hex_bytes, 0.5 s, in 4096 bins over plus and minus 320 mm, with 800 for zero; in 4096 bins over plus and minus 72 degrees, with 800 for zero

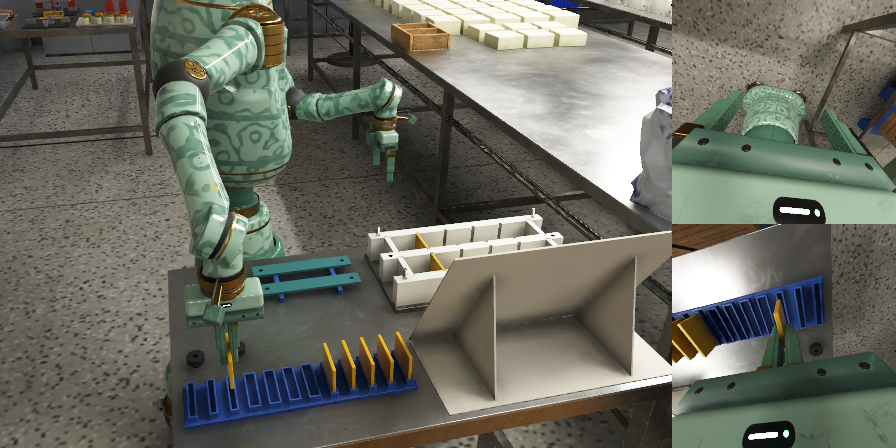R -163 646 782, 0 100 -1, -97 -1 -24, 5. L 133 708 1655, 0 100 0, 24 0 -97, 110. Base. Camera 1545, 0 47 88, 100 -1 0

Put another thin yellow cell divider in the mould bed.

6D86226FE800800800FFF800800800800800800000800800800
